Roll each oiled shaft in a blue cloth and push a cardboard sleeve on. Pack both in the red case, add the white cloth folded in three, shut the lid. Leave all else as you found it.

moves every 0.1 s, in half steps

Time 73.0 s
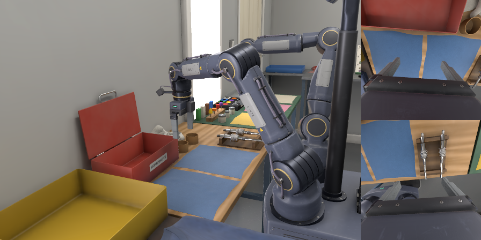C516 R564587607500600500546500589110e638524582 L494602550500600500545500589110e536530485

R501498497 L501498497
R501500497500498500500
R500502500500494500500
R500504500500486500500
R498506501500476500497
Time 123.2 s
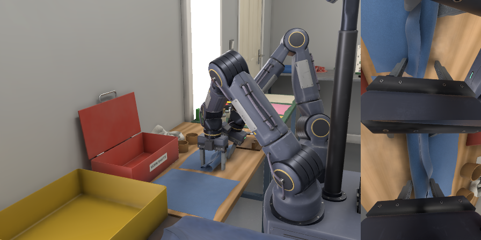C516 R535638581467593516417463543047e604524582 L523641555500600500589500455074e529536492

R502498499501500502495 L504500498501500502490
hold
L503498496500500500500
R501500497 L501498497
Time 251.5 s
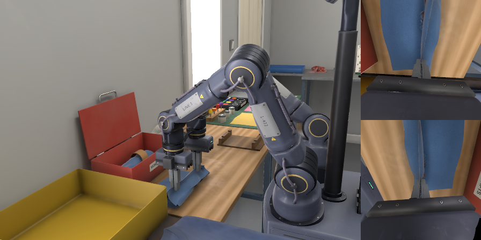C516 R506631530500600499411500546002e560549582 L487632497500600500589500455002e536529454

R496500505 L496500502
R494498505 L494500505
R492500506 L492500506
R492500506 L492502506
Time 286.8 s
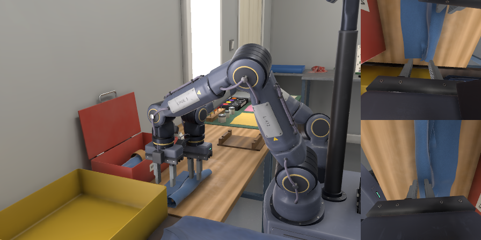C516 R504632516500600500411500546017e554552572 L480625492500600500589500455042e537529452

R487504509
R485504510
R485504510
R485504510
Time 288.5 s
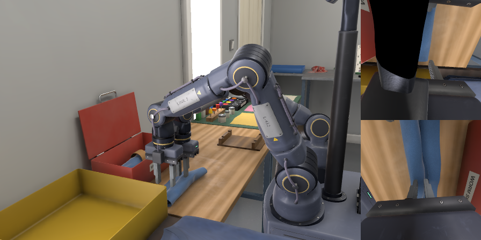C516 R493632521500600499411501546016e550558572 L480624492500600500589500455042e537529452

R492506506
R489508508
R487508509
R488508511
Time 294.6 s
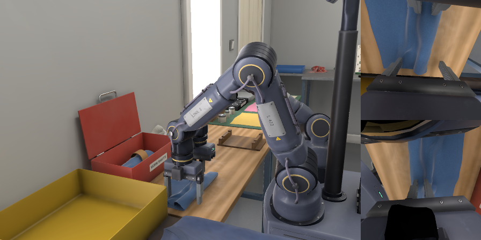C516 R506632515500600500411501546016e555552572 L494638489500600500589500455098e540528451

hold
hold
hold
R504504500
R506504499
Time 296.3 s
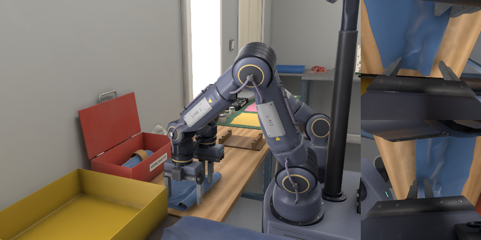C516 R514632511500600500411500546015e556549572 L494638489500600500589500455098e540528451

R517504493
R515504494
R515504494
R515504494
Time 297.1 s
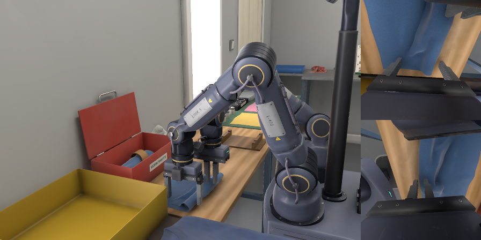C516 R517632509500600500411500546015e558548571 L494638489500600500589500455098e540528451

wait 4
R503502501
R503500501
hold
R503498501500500500503
R503494501
R503492501500500500511
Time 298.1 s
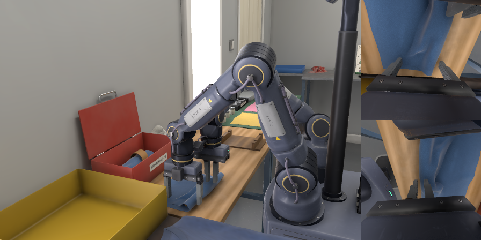C516 R518632509500600500411500546017e558548571 L494638489500600500589500455098e540528451

R503488501
R501486502501500502510
R501486502501500506500
R501490502504500512506
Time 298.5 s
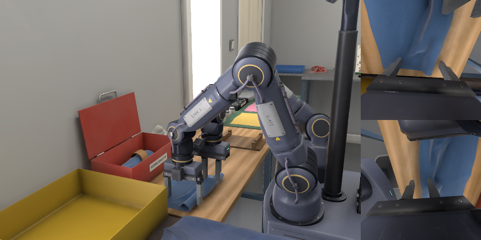C516 R517629509497600501411497546039e559546571 L494638489500600500589500455098e540528451

R501494502507500514500
R500498500509500518505
R498498501510500519500
R499500503510500519506
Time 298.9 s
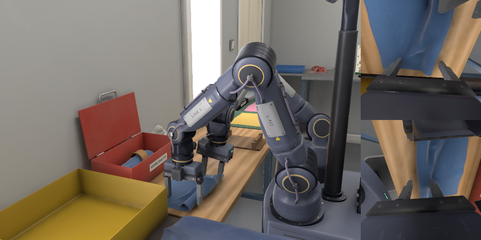C516 R517629509485599507412483545050e562543568 L494638489500600500589500455098e540528451

R501500502510500519500
R501498502509500518505
R501498502509500518500
R499498503509500518500
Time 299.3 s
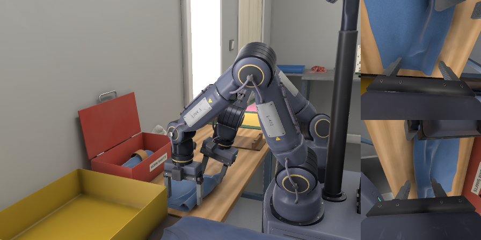C516 R516629510472595514416469543056e565539564 L494638489500600500589500455098e540528451

R501498502507500514500
R501498502505500509500
hold
R501498502501500502503
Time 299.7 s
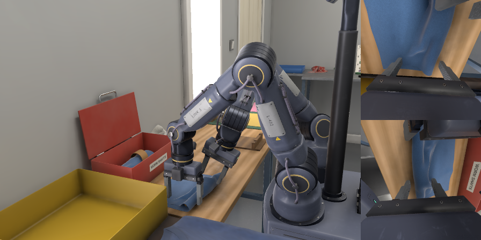C516 R516629510467593517418463543056e567538561 L494638489500600500589500455098e540528451

hold
hold
hold
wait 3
R502500499 L502498499500500500503
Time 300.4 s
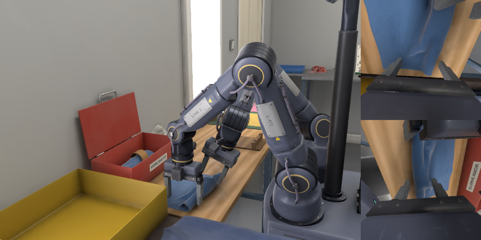C516 R516629510467593517418463542059e567538561 L494638489500600500589500455098e540528451

R500502500 L499498498
R497502499
R495502498 L499498498500500500505
R494504497 L498498496
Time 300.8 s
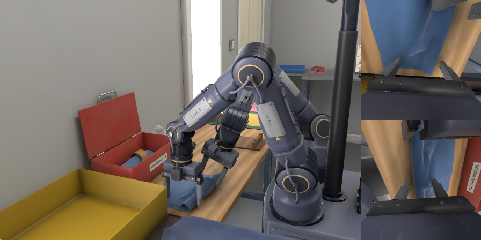C516 R515630509467593517418463543059e566538561 L493638489500600500589500455103e540528451

R492508497 L498498496
R494512501 L498500496
R495516503500500500497 L499502498
R496516505 L500506500
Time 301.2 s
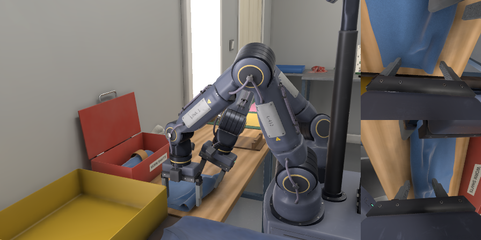C516 R513632509467593517417463542059e564540560 L492638488500600500589500455103e539528451

R496516505 L500508500
R496516505 L502510499
R497516504 L503510501
R497512504 L503506501
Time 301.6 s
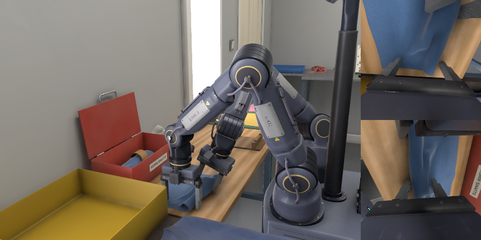C516 R512636510467593517418463543056e563541559 L492640488500600500589500455103e538529451

R499510503 L503504501
R499506503
hold
R501500502
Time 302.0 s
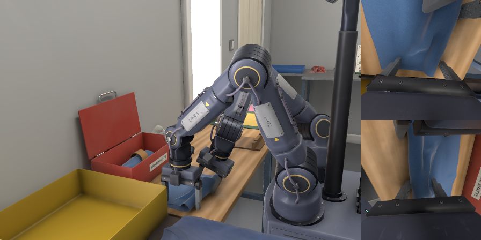C516 R511638510467593517418463543056e562542559 L492641488500600500589500455103e537529452

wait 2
R503500501500500500497
hold
R503498501500500500495 L504498500500500500493
L506498499
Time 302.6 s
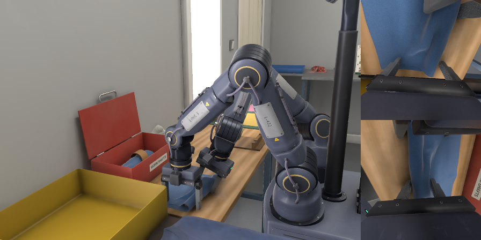C516 R511638510467593517417463542051e562542559 L492641488500600500589500455103e537529451

R502498499500500500496 L508498498500500500484
Re496504505 L510498497
R503500501500500500495 L510498497500500500477
L508498498
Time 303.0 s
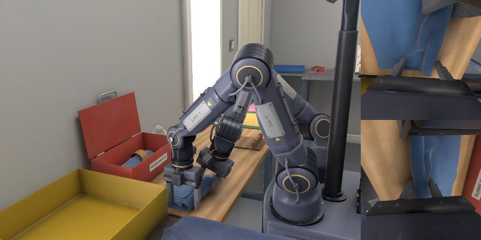C516 R511638510467593517417463543042e561543560 L494641487500600500589500455079e538529451

R504500500498500501496 L508500498500500500492
L510500497
R502498499500500500494 L509498495498500501492
L509498495
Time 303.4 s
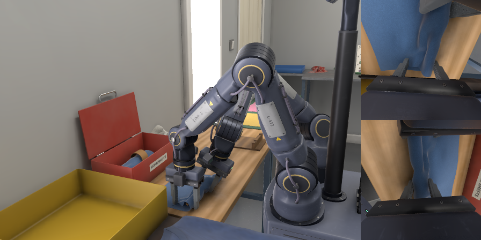C516 R511638510467593517417463543038e561543560 L495641486500600500589500455064e539528451

R504500500500500500490 L510498497500500500490
R504500500501500502490 L510498497500500500490
L510498497500500500492
R503500501500500500500 L508498498
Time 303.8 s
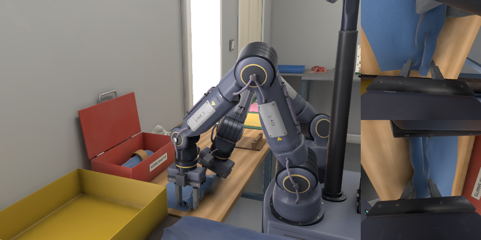C516 R512638510466593517418462542038e561542559 L497641486500600500589500455046e541528450

L508498498500500500492
L508498498
L510498497500500500493
L510498497
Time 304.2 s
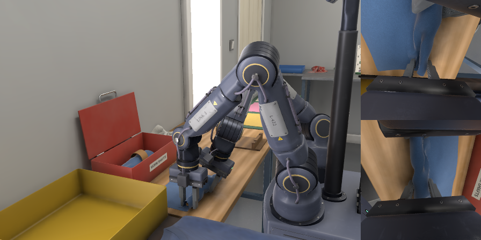C516 R512638510467593517418463543038e561542559 L498641485500600500589500455031e542528449

L508498498500500500497
L505500497
hold
hold
L503498501
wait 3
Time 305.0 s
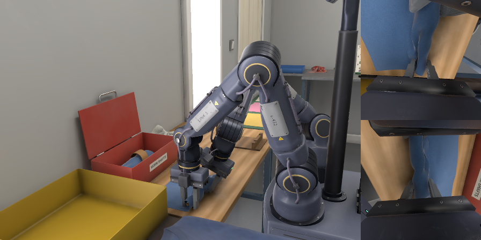C516 R512638510467593517418463543038e561542559 L499641484500600500589500455028e542527449

R503500501498500496500 L503498501
R503500501496500493500
R501500502494500489500 L501496502
R501500502492500484500 L499496503
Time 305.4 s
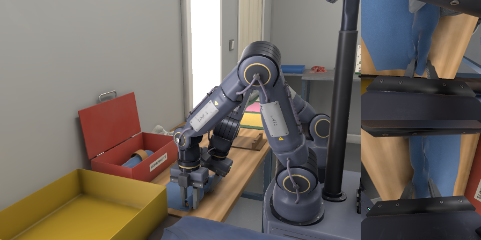C516 R511638510471594515416467543038e560543561 L499641485500600500589500455028e542527449

R501500502489500479500 L497496504
R501498502486500478500 L497496504
R499498503486500478500 L499496503
R499498503488500477500 L499496503
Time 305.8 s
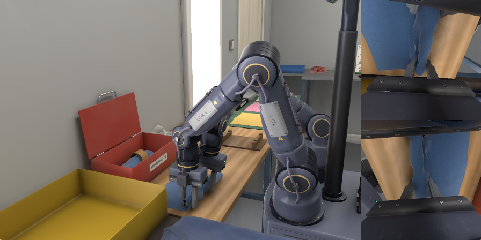C516 R511638510489599505412488545038e557548567 L498640485500600500589500455028e542528449

R499498503487500475500 L499496503
R498498501487500475500 L497496504
R499498503487500475500 L497496504
R499498503485500476500 L497496504
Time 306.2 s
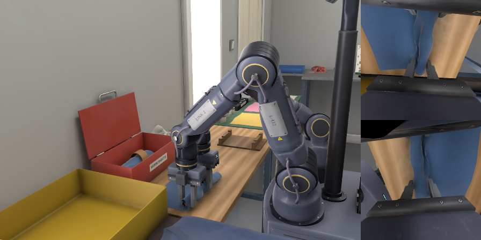C516 R510638511507600496411508546038e552554571 L497640486500600500589500455028e542528450

R499498503486500478500 L499496503
R501498502488500477500 L499496503
R501498502488500477500 L498496501
R499496503487500475500 L496496502
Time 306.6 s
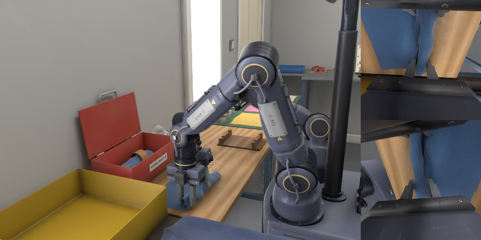C516 R510638511524596487414528544038e548561573 L496639486500600500589500455028e541528450

R499496503487500475500e477546508 L497496504
R501498502487500475500 L497496504
R501498502487500475500
R501498502488500477500 L499498503
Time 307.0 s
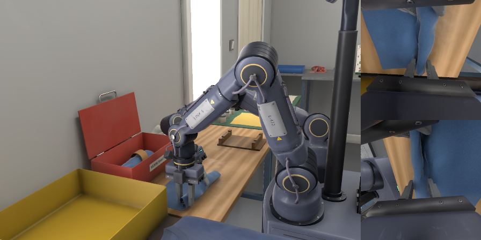C516 R509638511541589478421546540038e544570574 L495639486500600500589500455028e541528450

R501498502489500479500 L499498503
R501498502491500482500 L499496503
R501498502493500486500
R503500501495500491500 L501498502
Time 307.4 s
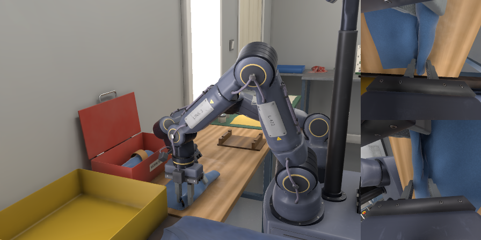C516 R509637511551582473427558537038e541576573 L495639487500600500589500455028e541528450

hold
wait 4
R503502501500500500509
hold
R503502501502500499510
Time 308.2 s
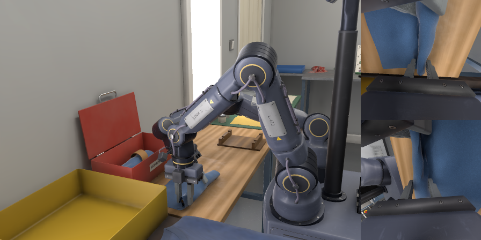C516 R509636511552581472428559536043e541577573 L495639487500600500589500455028e540528450

R504502500502500499504
R503506501500500500497
hold
hold
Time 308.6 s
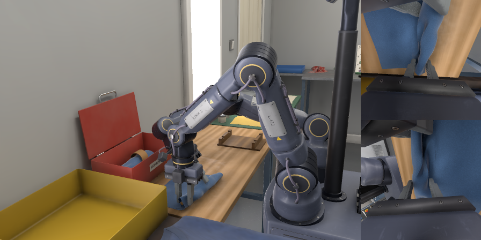C516 R509636511553580472428560536043e541577572 L494639487500600500589500455028e540528450

hold
hold
R503502501
R503502501501500502504
hold
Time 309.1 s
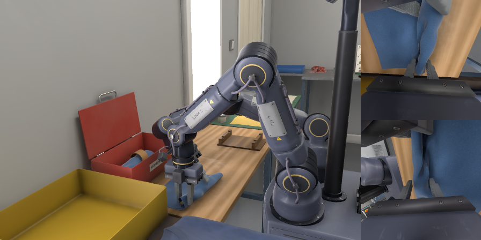C516 R509636511553580472428560536046e541577573 L494639487500600500589500455028e540528450

R501502502503502501503
R499498503
R496496505501500502504
R494492505
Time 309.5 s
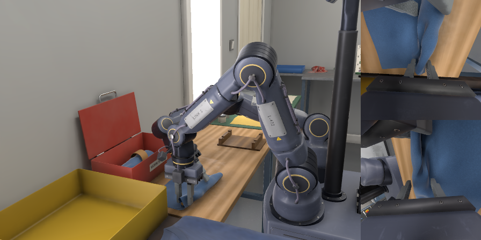C516 R508636512552581473428559537052e541577572 L494639487500600500589500455028e540528450

R492488506
R492486506
R493484508502500504505
R496484509503500505500
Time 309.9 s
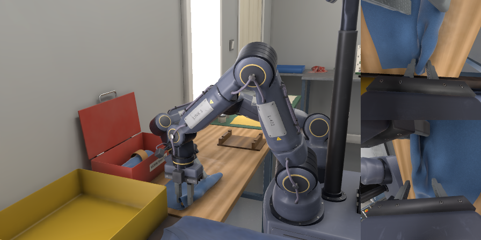C516 R506633513552581473428558537057e541576571 L494639487500600500589500455028e540528450

R496482509506500511504
R497480511507500514500
R498478514509500518504
R501482515510500519500
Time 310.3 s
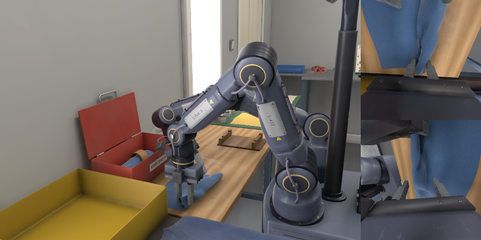C516 R505630515544587477423549539065e544570573 L494639487500600500589500455028e540528450

R505486518510500519507
R508492520510500519500
R511496526510500519508
R516500526511500521500
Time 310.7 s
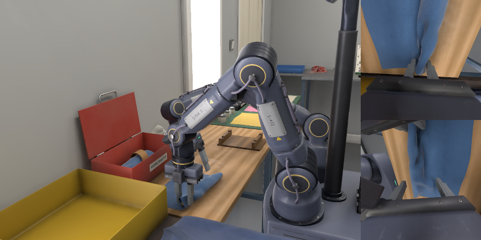C516 R506628519531594484416535543080e549562577 L494639487500600500589500455028e540528450

R516502526511500521508
R516502526511500521500
R517500527511500521507e531470524
R517500527511500521500
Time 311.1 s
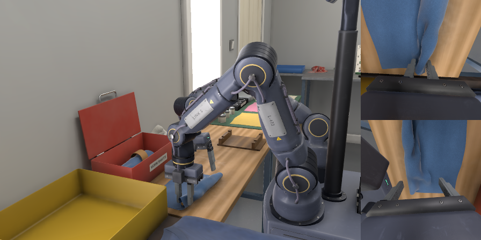C516 R509629525516598492412518545095e555554582 L494639487500600500589500455028e540528450

R517500525510500519506
R517502523509500518500
R512500519507500514500
R509500513506500511500
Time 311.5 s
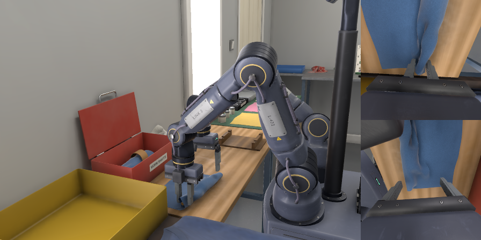C516 R512629529503600498411503546101e562548585 L495639487500600500589500455028e540528450

hold
R504498503
R501498502500500500503
hold
